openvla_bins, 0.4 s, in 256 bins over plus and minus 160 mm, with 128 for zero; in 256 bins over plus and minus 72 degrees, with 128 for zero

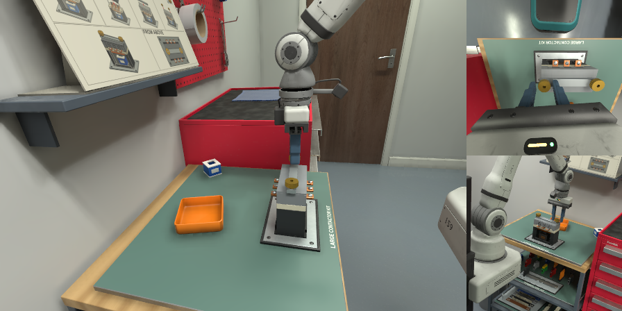R 143 -1 580, 8 91 40, -18 41 -90, 34. Base. Camera 1199, -7 -91 -40

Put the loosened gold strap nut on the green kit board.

128 128 128 134 206 162 79 128 128 128
